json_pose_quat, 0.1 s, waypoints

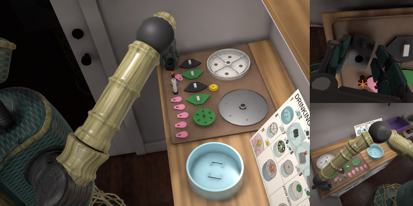R 812 205 45, 11 9 -99, 57 -82 -1, 52. Base. Camera 90 -832 1142, 33 59 -74, 76 -63 -16
{"arm": {"position": [0.812, 0.205, 0.045], "rotation": [0.027, -0.951, -0.300, -0.066], "gripper": 0.052}, "base": [0.000, 0.000, 0.000]}

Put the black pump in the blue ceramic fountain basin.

{"arm": {"position": [0.812, 0.204, 0.037], "rotation": [0.022, -0.950, -0.304, -0.067]}, "base": [-0.001, 0.000, 0.000]}
